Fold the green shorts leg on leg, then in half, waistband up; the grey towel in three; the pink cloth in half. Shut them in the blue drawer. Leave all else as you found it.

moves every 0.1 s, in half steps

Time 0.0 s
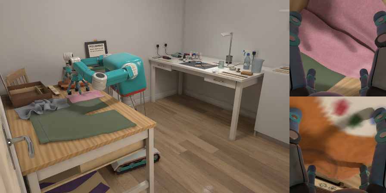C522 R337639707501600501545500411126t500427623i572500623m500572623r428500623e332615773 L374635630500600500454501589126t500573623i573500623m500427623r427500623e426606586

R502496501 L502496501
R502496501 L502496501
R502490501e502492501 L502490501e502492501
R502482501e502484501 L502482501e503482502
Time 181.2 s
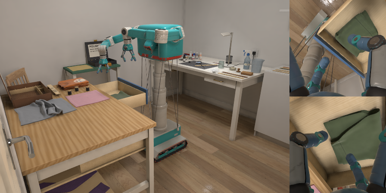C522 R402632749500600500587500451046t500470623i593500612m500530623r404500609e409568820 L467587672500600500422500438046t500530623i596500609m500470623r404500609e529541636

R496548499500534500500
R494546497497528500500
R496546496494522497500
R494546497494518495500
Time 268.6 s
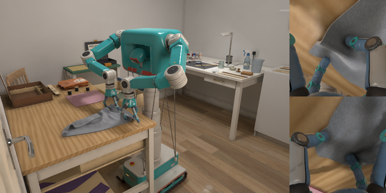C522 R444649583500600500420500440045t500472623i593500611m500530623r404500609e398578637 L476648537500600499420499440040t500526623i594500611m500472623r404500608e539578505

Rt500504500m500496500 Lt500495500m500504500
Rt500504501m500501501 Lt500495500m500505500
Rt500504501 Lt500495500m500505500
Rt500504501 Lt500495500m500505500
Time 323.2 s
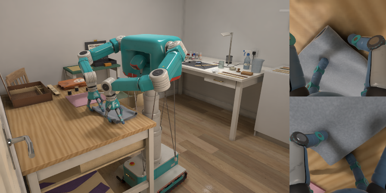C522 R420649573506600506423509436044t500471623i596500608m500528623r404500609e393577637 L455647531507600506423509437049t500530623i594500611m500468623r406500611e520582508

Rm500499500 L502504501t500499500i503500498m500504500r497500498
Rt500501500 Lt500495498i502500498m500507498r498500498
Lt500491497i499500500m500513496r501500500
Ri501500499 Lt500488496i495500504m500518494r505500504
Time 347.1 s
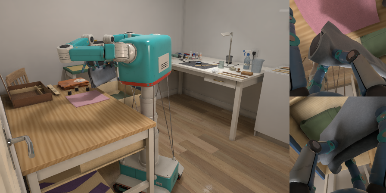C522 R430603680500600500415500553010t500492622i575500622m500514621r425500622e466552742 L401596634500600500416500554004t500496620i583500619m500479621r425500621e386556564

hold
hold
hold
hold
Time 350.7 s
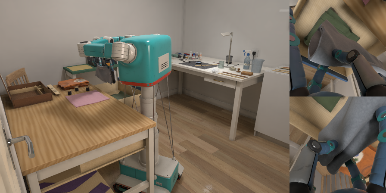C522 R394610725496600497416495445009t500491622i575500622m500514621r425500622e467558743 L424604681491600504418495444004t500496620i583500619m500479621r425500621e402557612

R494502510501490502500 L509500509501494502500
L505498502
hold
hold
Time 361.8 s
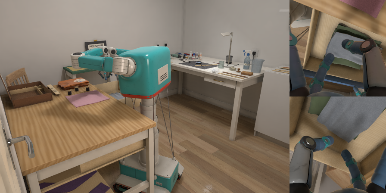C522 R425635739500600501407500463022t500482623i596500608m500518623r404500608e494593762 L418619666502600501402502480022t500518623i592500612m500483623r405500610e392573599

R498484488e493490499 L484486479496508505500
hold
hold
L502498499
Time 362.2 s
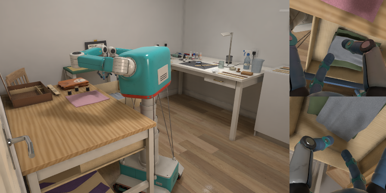C522 R425634738500600501407500463022t500482623i596500608m500518623r404500608e493592762 L417618664500600499402500482022t500518623i592500612m500483623r405500610e391572597

R500496496500502500500t500496500m500504500 L500498496500502500500t500504500m500496500
R499492480500508500500t500488500m500512500 L491498487500506500500t500512500m500487500
R495484462498514501500t500486500m500515500e483492493 L481498476500512500500t500514500m500485500
R492480447498518501500e478480493 L474498468500516500500
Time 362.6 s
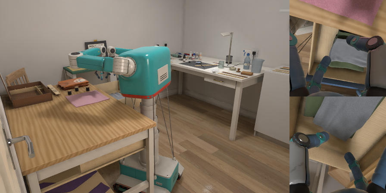C522 R424632734500600500405500469040t500473624i596500608m500526623r404500608e491591761 L415619661500600499401500487040t500528623i592500612m500474623r405500610e390572594

R491480441500522500500e468480487 L470498464500520500500
R492482434500526500500e465478485 L465500460500522500500
R491482428500528500500e461476482 L461500457501524502500
R490482422500528500500 L460502455501524502500
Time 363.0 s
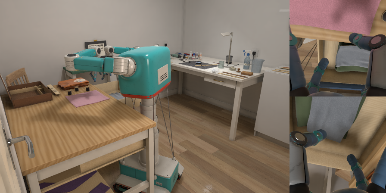C522 R422628718500600501401500489052t500468623i596500608m500533623r404500608e483586758 L406619652500600500400500505052t500533623i592500612m500467623r405500610e387573584

R489484420500530500500e453486471 L459502454500526500500
R487488416498532501500e451480467 L457502453500528500500
R488490414498534501500e447486460 L456504451498528501500
R487494412498534501500 L456504451498530501500
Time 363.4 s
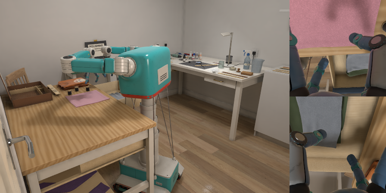C522 R419626700500600500401500513052t500468623i596500608m500533623r404500608e473583751 L396620642500600499403500525052t500533623i592500612m500467623r405500610e385574572

R487494412500534500500 L454504452500530500500
R487500412500536500500 L455508454500530500500
R487504412498536501500 L455514454501528502500
R488510414498534501500 L456518456501528502500
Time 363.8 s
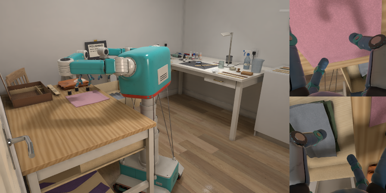C522 R416627681500600500408500538052t500468623i596500608m500533623r404500608e461584739 L386623632499600500411500546052t500533623i592500612m500467623r405500610e385575561

R489514415500534500500 L459524456500528500500
R488520418500532500500 L460528458500528500500
R487522421498530501500 L460532460500526500500
R489526424498530501500 L463532465500524500500
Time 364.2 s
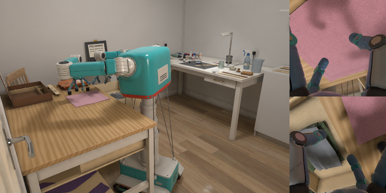C522 R413632664501600500419501559052t500468623i596500608m500533623r404500608e453587726 L377630623500600500422500563052t500533623i592500612m500467623r405500610e386578552

R492526430501528502500 L466532466501522502500
R491526437501526502500 L470532469501522502500
R491526441498524501500 L473530471500520500500
R493524449498520501500 L477526478500516500500
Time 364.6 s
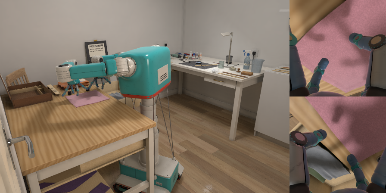C522 R411638652501600500431500572052t500468623i596500608m500533623r404500608e449591713 L371636617500600500432500573052t500533623i592500612m500467623r405500610e387581547

R495520457500516500500 L481522481498514501500
R498510474500510500500 L489512488
R500502491
L501496502501500502500
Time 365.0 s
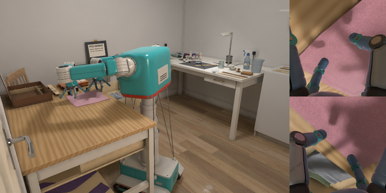C522 R410641646501600500437500577052t500468623i596500608m500533623r404500608e447592708 L368640615500600499437500577052t500533623i592500612m500467623r405500610e387582545

hold
R502498499 L502498499
R502508499 L501508497
R502518499 L501518497500502500500
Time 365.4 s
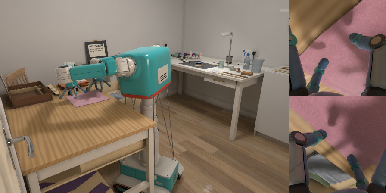C522 R410642646501600500437500577052t500468623i596500608m500533623r404500608e448593708 L368641615499600500437500577052t500533623i592500612m500467623r405500610e387583545

R502526499500502500500 L501524497
R501528497e502510499 L501526497
R501526497 L500524496500502500500
R501520497 L500522496
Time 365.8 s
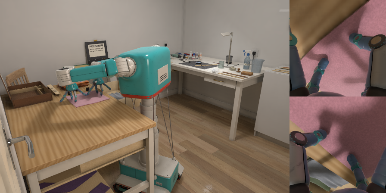C522 R410648646501600500437500578052t500468623i596500608m500533623r404500608e448595707 L368647614499600499438500578052t500533623i592500612m500467623r405500610e387586545

R502510499500502500500 L501512497
hold
R502504499500500500500t500499500
hold
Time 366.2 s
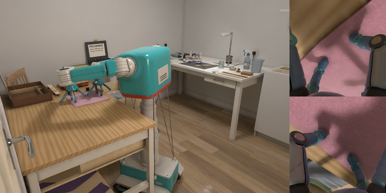C522 R410649646500600500438500578052t500468623i596500608m500533623r404500608e448596707 L367648614499600500438500578052t500532623i592500612m500467623r405500610e388586545

Rt500504500m500496500 Lt500496500i505500496m500503500
R502502499m500495500 Lt500495500m500504500
Rt500505500 L500502500
R500500500t500505500m500495500 Lt500495500m500504500
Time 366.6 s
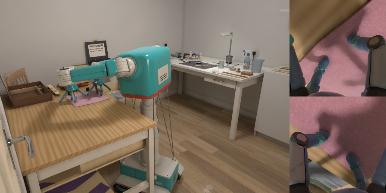C522 R410649646500600500438500578045t500472623i596500608m500530623r404500608e448596707 L367648614499600500438500578046t500529623i595500609m500469623r405500610e388586545

Rt500505500m500495500 Lt500495500m500504500
Rt500505500
Rt500505500m500495500 Lt500495500m500504501
Rt500505500 Lt500495500r499500499
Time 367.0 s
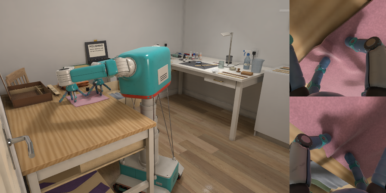C522 R410649646500600500438500578035t500478623i596500608m500526623r404500608e448596707 L367648614499600500438500579038t500524623i596500609m500472623r405500610e387586545

Rt500505500m500496500 L503502496m500504500
Rt500505500m500496500 Lt500495500m500505500
Rt500505500m500496500 Lt500496500m500505500
Rt500505500m500496500 Lt500496500
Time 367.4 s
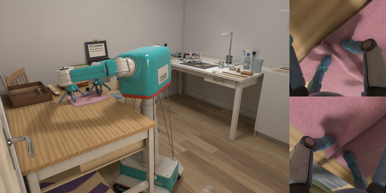C522 R410649646500600500438500578025t500483623i596500608m500522623r404500608e448596707 L367648614499600500438500579028t500518623i596500609m500477623r406500610e388586545

Rt500505500m500496500 Lt500496500m500504500
Rt500505500m500496500 Lt500496500m500504500
Rt500505500m500496500 Lt500496500m500504500
Rt500505500m500496500 Lt500496500m500504500
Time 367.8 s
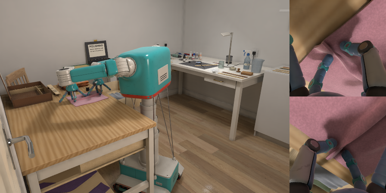C522 R410649646500600500438500578015t500489623i596500608m500518623r404500608e448596707 L367648614499600500438500579020t500514623i596500609m500480623r406500610e388586545

Rt500504500m500496500 Lt500496500
Rt500504500m500496500 Lt500496501m500504501
Rt500504500m500496500 Lt500496501
Rt500504500m500496500 Lt500496500m500504500
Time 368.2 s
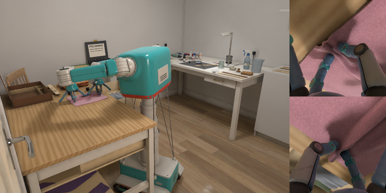C522 R410649646500600500438500578008t500493623i596500608m500515623r404500608e448596707 L367648614499600500438500579014t500510623i596500609m500482623r406500610e388586545

Rt500505500m500496500 Lt500495500m500506500
Rt500505500m500495500 Lt500495500
Rt500503499m500498499 Lt500495500m500501499
Rt500506496i499500501m500491496r501500501 Lt500495500m500501499
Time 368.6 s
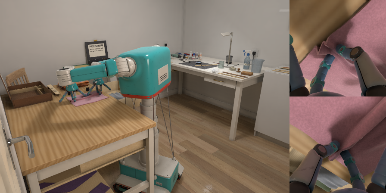C522 R410649645500600500438500578006t500496624i596500608m500515624r404500608e448596707 L367647614499600500438500579007t500504624i596500609m500483624r406500610e388586545

R501504502t500510494i497500502m500486493r505500504 Lt500497498m500508497
Rt500511494i495500504m500484493 Lt500495496i498500501m500514495r500500499
Ri495500504m500484493r505500504 Lt500493494i495500504m500518492r503500503
Ri495500504r505500504 Li493500506r506500504
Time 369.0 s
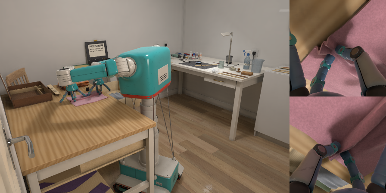C522 R410649646500600500438500578004t500497624i592500612m500514624r409500612e448596707 L367648614499600499438500579005t500504623i591500613m500485623r408500612e388586545

Ri495500504r505500504 Li494500504r506500504
Ri494500504r506500504 Li496500503r505500504
Ri494500504r506500504 Lr506500504
Ri494500504r506500504 L500502500i496500503
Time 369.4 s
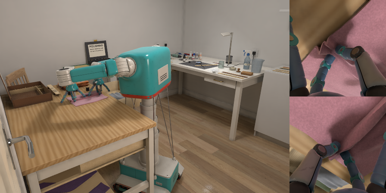C522 R410649646500600500438500578004t500497624i587500615m500514624r415500617e448596707 L367648614499600499438500579005t500504622i586500617m500485623r414500617e388586545

Ri494500503r506500503 Li498500501
Ri494500503r506500503 Lr504500502
Ri494500503r505500503 Lr504500502
Rr505500502 Lr504500502
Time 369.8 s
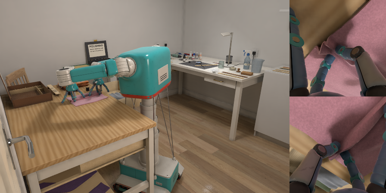C522 R410649646500600500438500578004t500497624i583500617m500514624r421500620e448596707 L367648614499600499438500578005t500504622i581500620m500485623r419500619e387586545

Rm500484492 Lr504500502
R502500499t500514491m500479488r502500501 Lt500488493m500521489
Rt500515490m500478487 L502500499t500487492m500522488r503500501
R503498501 L502498499r503500501
Rr501500500
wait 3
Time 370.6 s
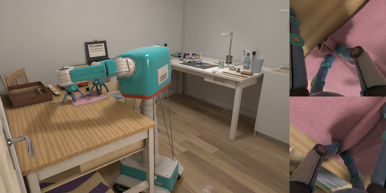C522 R410649646500600500438500578003t500497623i583500617m500513623r425500622e448596707 L367647614499600499438500579004t500504623i581500620m500486623r424500621e388586545

R500482500 L499482498
R500462500 L500464500
R502448499i498500502 L502446499
R502442499i498500502 L503440501
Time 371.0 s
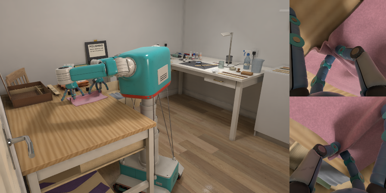C522 R410643646500600500438500578002t500497623i581500619m500513623r425500622e447593708 L367641614499600499438500578004t500504623i581500620m500486623r424500621e387583545

R502446499i497500502 L503444501
R502454499i495500503 L502456499
R502472499 L502472499
hold
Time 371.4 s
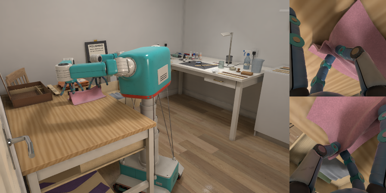C522 R410634646500600500438500578002t500497623i578500621m500513623r425500622e447588707 L368633614499600500438500578004t500504623i581500620m500486623r424500621e387579545

Ri498500501
hold
hold
R502486499499500503500 L500486500502500499500
R502474499 L500474500503500496500
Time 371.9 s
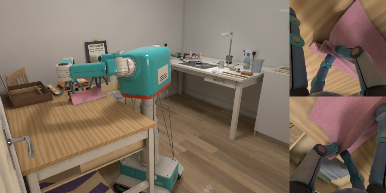C522 R410633646500600500438500578002t500497623i576500622m500513623r425500622e447588708 L368632614500600500438500579004t500504623i581500620m500486623r424500621e387579545

R502466499497502504500 L500466500503502496500
R502466499497502504500 L502466499503502496500
R503466501496502505500 L503464501503500496500
R503464501496500505500 L503462501504500495500
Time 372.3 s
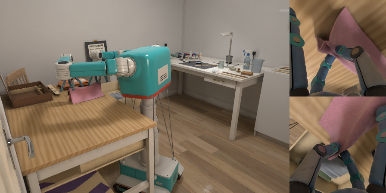C522 R410626645497600498439500579002t500497623i576500622m500513623r425500622e447585709 L368625615503600502439500579004t500504623i581500620m500486623r424500621e387576544

R503464501497500506500 L503462501504502495500
R503462501 L504460503503500494500
R504462503497498504500 L507456505503496494500
R505460509496494505500e503480514 L511454508504490495500
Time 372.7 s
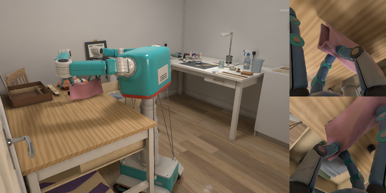C522 R410620646494600496439500579002t500497623i576500622m500513623r425500622e447582711 L368618615507600505439500579004t500504623i581500620m500486623r424500621e387573545

R503458519496490505500e506478524 L516454509503486496500
R503460528497488504500e510466536 L523456513503484496500
R503466535497486504500e513464541 L527468517503480496500e498482505
R503468539497486504500e515472542 L529478521503474496500
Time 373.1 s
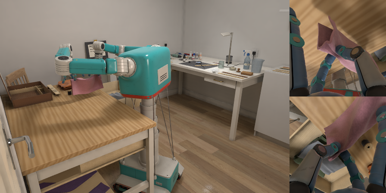C522 R410611652491599492432500573002t500497623i576500622m500513623r425500622e449575718 L373608619509599508429500571004t500504623i581500620m500486623r424500621e387569545

R501476540498482501500 L534482525502470499500
R499486541498478501500 L540488528500468500500
R497490545500476500500 L542490532500468500500
R497490549500474500500 L546490535502466499500
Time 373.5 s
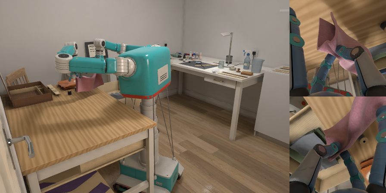C522 R410608661491599489421500562002t500497623i576500622m500513623r425500622e452574725 L380606625507599511415500552004t500504623i581500620m500487623r424500621e387567549

R496492552500472500500 L549492537502466499500
R494494553500472500500 L549494537500466500500
R493494554500474500500 L548496538500466500500
R492494557503474501500 L547496536500466500500
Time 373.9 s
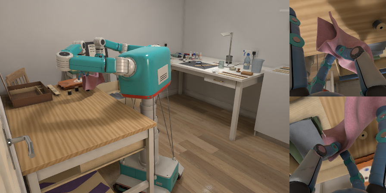C522 R408607672494599487411500545002t500497623i576500622m500513623r425500622e456575732 L390605633504599513404500529004t500504623i581500620m500487623r424500621e386565555

R492494557503472501500 L546498539499468498500
R493494551500474500500 L541498539500472500500
R496496531500484500500 L524498524500484500500
R498496510 L508498507
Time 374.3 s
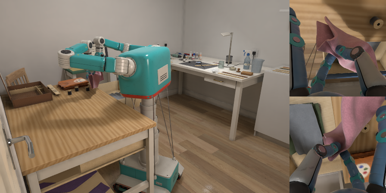C522 R407606682496599487404500529002t500497623i576500622m500513623r425500622e459575737 L398605640501599513401500511004t500504623i581500620m500487623r424500621e386564563

hold
R501498497500500500500
R502498499
R500498509500494500500 L508496507500494500500
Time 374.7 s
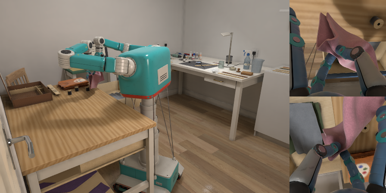C522 R406606683496599487404500528002t500497623i576500622m500513623r425500622e459575737 L398605641502599513401500511004t500504623i581500620m500487623r424500621e386564563

R494496531500482500500 L523498526500482500500
R488498550500472500500 L536500542500474500500
R486500555500468500500e513494516 L539502547500472500500
R484500551500466500500e512482514 L536502546500472500500
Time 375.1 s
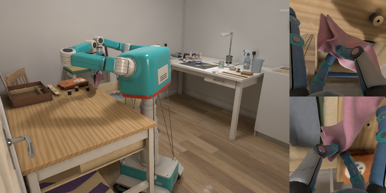C522 R404607691498599486401500511002t500497623i576500622m500513623r425500622e461575739 L404606648500599513400500494004t500504623i581500620m500487623r424500621e386563572

R483500552501468502500e511482512 L536504546500472500500
R483502552501468502500e503490505 L536504546501472502500
R484502551502468499500 L532504544500472500500
R484504547502468499500 L532504542502474499500
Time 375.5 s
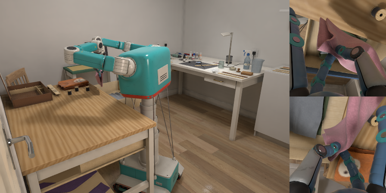C522 R400608703502599486401500487002t500497623i576500622m500513623r425500622e462572741 L411607658497599512404500474004t500504623i581500620m500487623r424500621e388562584

R487504543501470502500 L532508544500478500500
R491508543501470502500 L532512547500482500500
R492512545503472501500 L530516548500482500500
R490518541502474499500 L529520546500482500500
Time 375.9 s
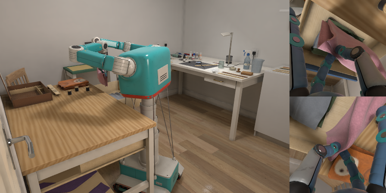C522 R397610713504599488406499466002t500497623i576500622m500513623r425500622e463573741 L417610668495599512409500459004t500504623i581500620m500487623r424500621e392562595

R491526539502476499500 L529522541500484500500
R493532538501478502500 L525524539500484500500
R495534532501478502500 L522526533499484498500
R498532526503478501500 L520526528499484498500
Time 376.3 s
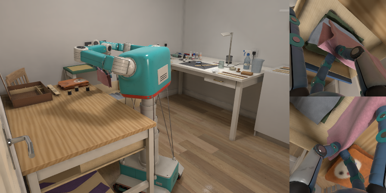C522 R395617721506599489413499450002t500497623i576500622m500513623r425500622e463576741 L422616677494599510414500449004t500504623i581500620m500487623r424500621e396564605

R502532517503482501500 L518526520500486500500
R504532512503488501500 L516526514500490500500
R505530509501494502500 L515528510500494500500
R505532504501496502500 L511530508500496500500
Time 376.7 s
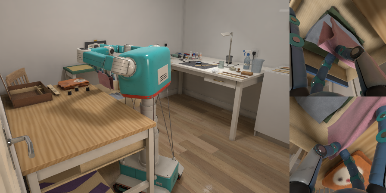C522 R396623724507599490419500442002t500497623i576500622m500513623r425500622e463579742 L425622680494599509418500442004t500504623i581500620m500487623r424500621e399567610

R505530504 L510532506
R505530504501498502500 L509532504499498498500
R504528503 L507530505
R502528504503498501500 L506530503497498499500
